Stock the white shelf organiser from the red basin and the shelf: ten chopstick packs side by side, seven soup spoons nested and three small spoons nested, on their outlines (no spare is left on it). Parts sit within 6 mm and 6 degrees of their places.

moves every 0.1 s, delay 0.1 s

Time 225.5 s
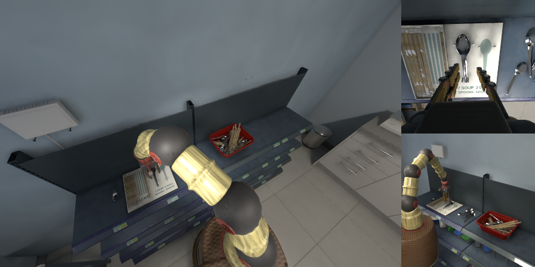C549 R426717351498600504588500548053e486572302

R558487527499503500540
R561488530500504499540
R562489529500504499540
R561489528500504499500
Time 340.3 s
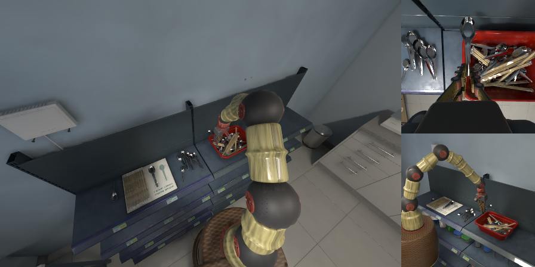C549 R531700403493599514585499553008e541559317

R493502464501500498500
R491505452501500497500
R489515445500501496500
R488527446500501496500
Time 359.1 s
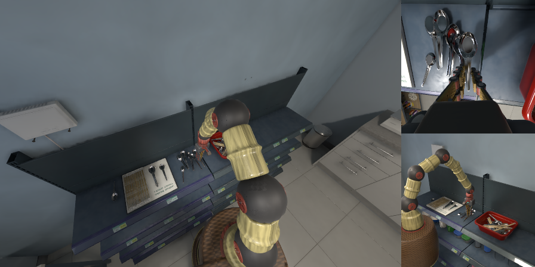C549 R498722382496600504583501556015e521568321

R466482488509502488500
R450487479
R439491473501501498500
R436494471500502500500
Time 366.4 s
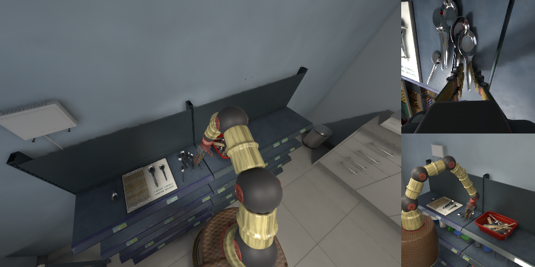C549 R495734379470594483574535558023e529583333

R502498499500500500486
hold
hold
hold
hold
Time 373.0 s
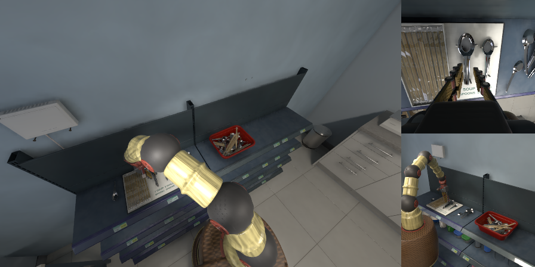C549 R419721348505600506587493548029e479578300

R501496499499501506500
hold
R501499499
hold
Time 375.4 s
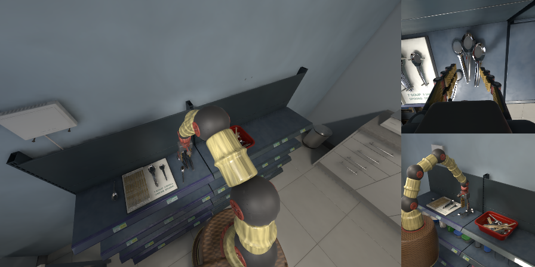C549 R472721382494600501591506542063e509574320

hold
hold
R502498498
hold
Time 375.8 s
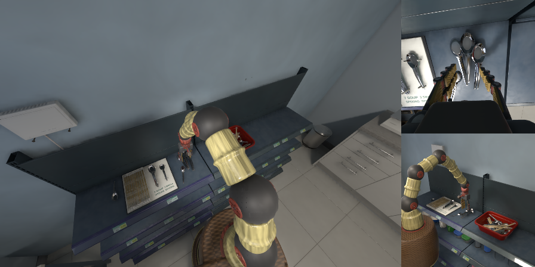C549 R473723382494600501591505542063e510574320

hold
R500505499501501503461
R500511500503502505500
R501516500503501504500
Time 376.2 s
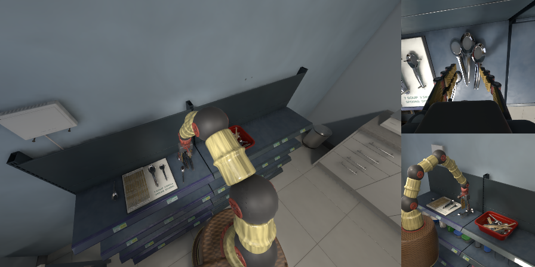C549 R473725382491600502591507541063e510575321

R501517500502501503500
R500516499
R500511499501500501500
R500507499
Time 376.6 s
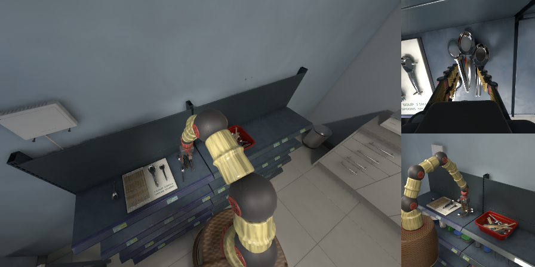C549 R472731383488599505591509540044e509579323

R500504499500500501467
hold
R502500499500500500500
hold
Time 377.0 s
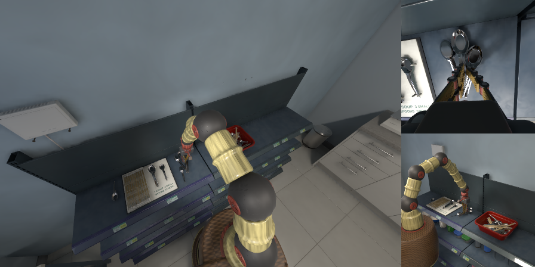C549 R472732383488599505591509540012e509579323

hold
R502501498
hold
hold
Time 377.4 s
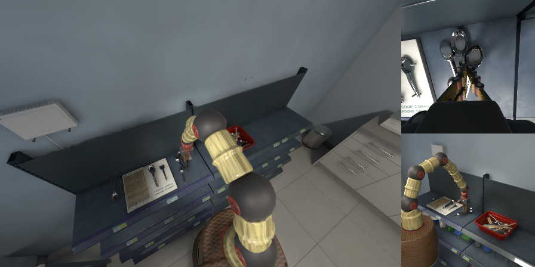C549 R472732383488599505591509540007e509579323

R501495499
R501489499500500500540
R500482499500500500540
R501478498500500500540
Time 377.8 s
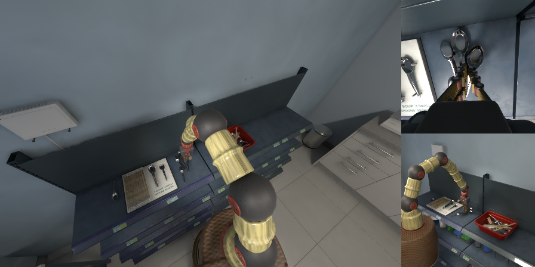C549 R472730382488599505591509540008e510577321

R501475497500500500540
R501473497500500500540
R501475498500500500540
R502481498500500500540
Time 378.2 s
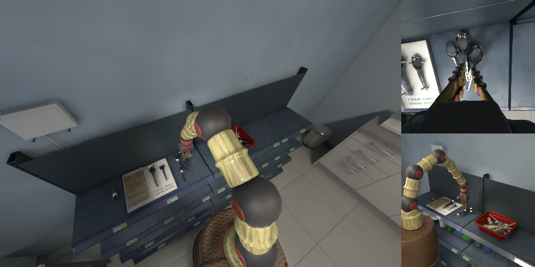C549 R472720382488599505591509540026e512571317

R502490498500500500540
hold
hold
hold
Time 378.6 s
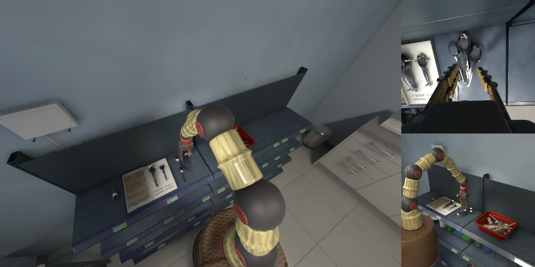C549 R472717382488599505591509540061e512569316

hold
hold
R504501494501504500466
R506505488501508499500
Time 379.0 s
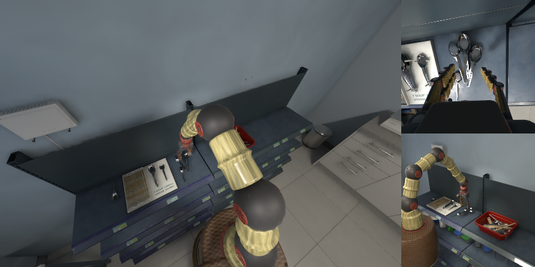C549 R472717382488599506592509539070e512569316

R508509482502512498500
R509510480503514497500
R508508482502513498500
R506505488502509499500
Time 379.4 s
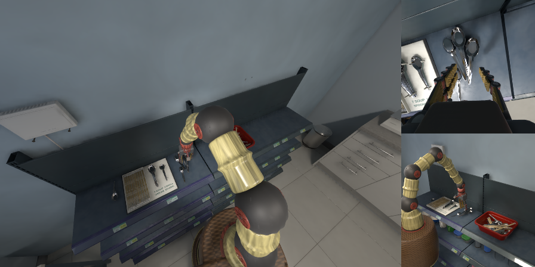C549 R475721375493599511597505523052e511568313

R505503493501505499500
hold
hold
hold
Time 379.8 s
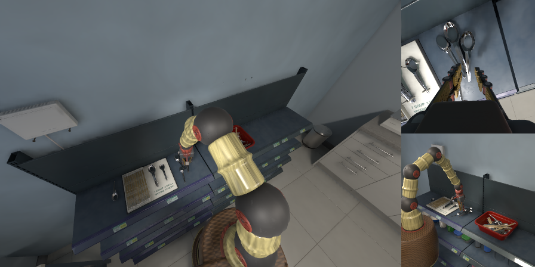C549 R476723373494599512599504516036e511568312

R501506499500500497487
R500513500501501495500
R500519500
R500518501500500498500
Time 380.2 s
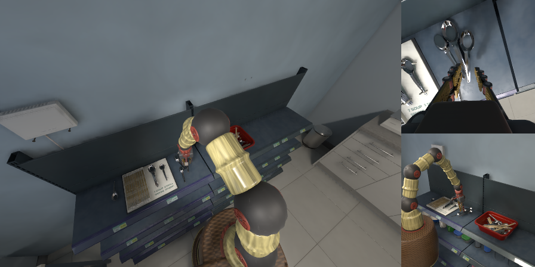C549 R475727373499599513599499516035e507572314

R501514500
R501508501
R502504499
hold
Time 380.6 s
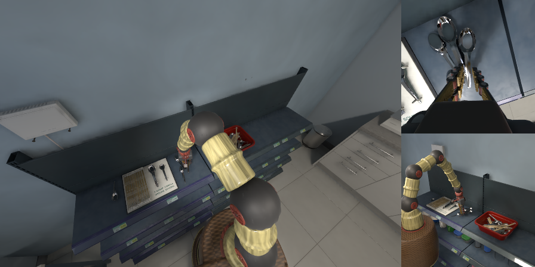C549 R476733373500599512599498516023e506576316

hold
R501498499501500500486
hold
hold
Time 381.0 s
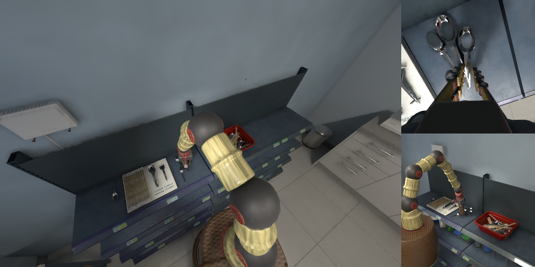C549 R476733373500599513599498516023e506576316

hold
hold
R501499499500500501496
hold
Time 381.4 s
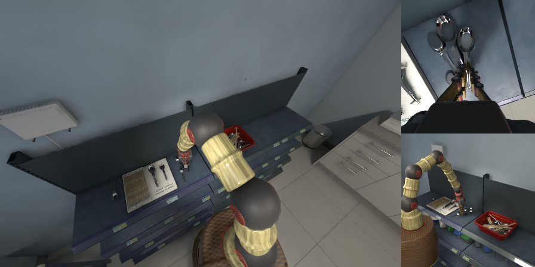C549 R476733374500599513599498516006e506576316

R502499499500500500504
hold
R501499499
hold
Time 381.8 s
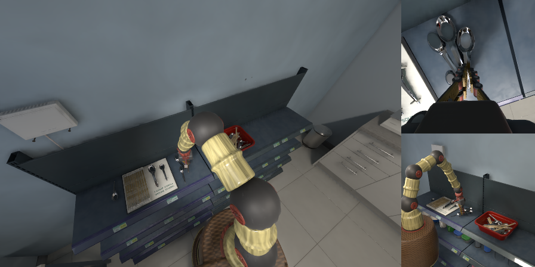C549 R476733374500599513599498516006e506576316

hold
hold
R501498499
R501498499500500500515
hold
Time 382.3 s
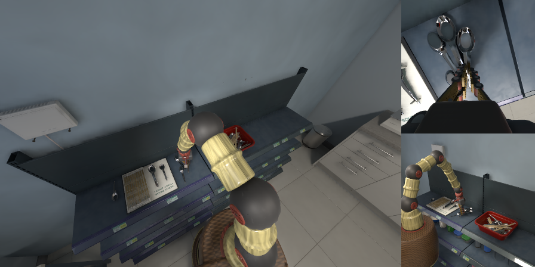C549 R476733373500599513599498516007e506576316

hold
hold
hold
hold
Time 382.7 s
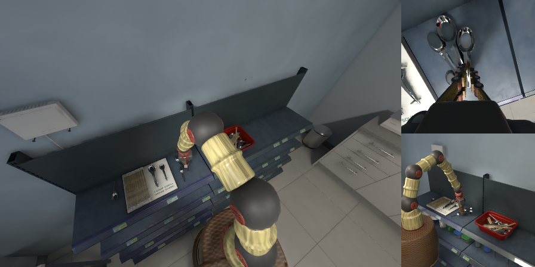C549 R476733373500599513599498516011e506576316

hold
hold
hold
R501500500
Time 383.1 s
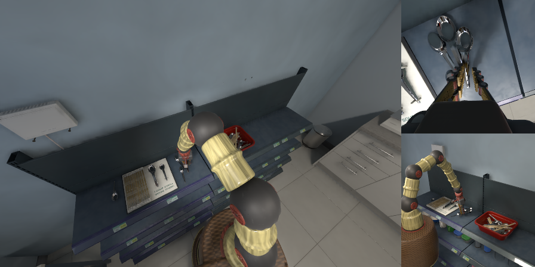C549 R475733374500599513599498516022e506576316

R502502500500500500487
hold
hold
hold
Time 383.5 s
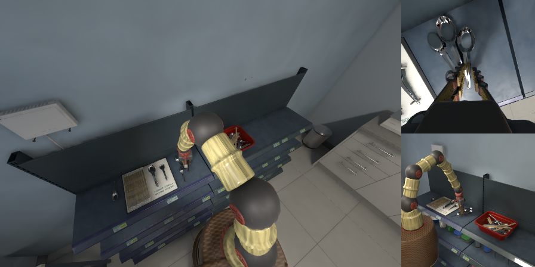C549 R475733374500599513599498516021e506576317

hold
hold
hold
R501501498499500500497
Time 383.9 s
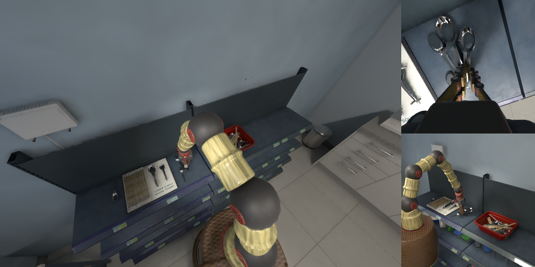C549 R475733374500599513599498516008e506576317

hold
hold
hold
R502500500500500500508
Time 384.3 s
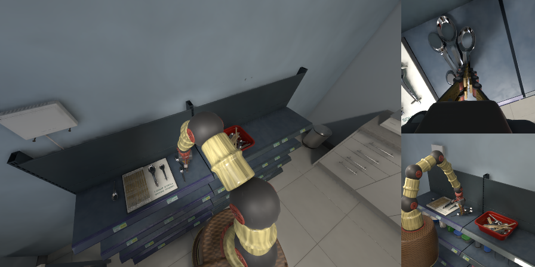C549 R475733374500599512599498516000e506576317

hold
hold
hold
hold
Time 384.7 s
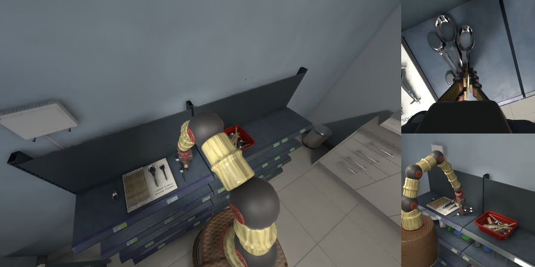C549 R476733374500599512599498516006e506576317

R501498499
hold
hold
R501499499
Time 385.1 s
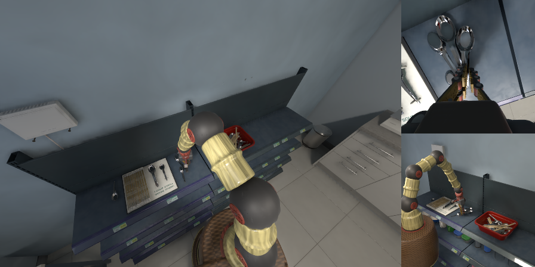C549 R476733374500599512599498516006e506576317

hold
R501497499500500500540
R501491499500500500540
R501483499500500500540
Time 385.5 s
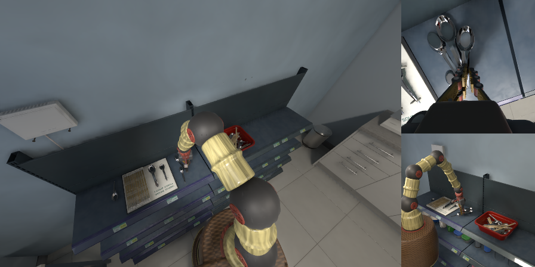C549 R476732373500599512599498516006e506575316

R500475499500500500540
R499472498500500500540
R498474500500500501540
R500482499500500500540
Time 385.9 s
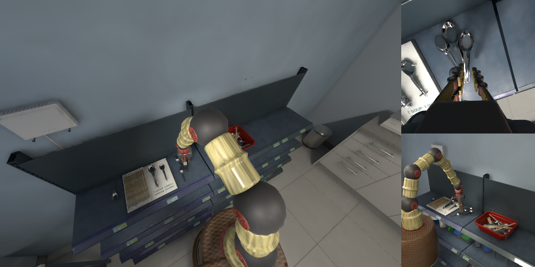C549 R475722373499599512599499516029e508569312

R501491500500500500533
hold
hold
hold
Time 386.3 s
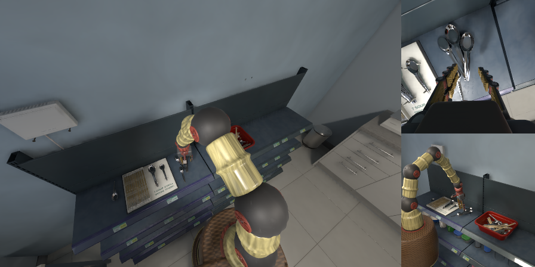C549 R475720374499599512599499516062e509568311

hold
R500497488499498498460
R498497476499497496460
R495497463498494494460
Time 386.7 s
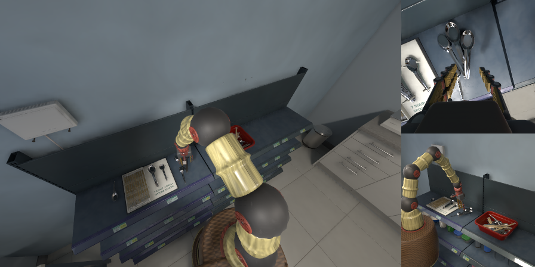C549 R474720369502599511598496518062e508567308

R493497453497492493500
R493497447496492492500
R494497448496492492460
R497503459496493493464
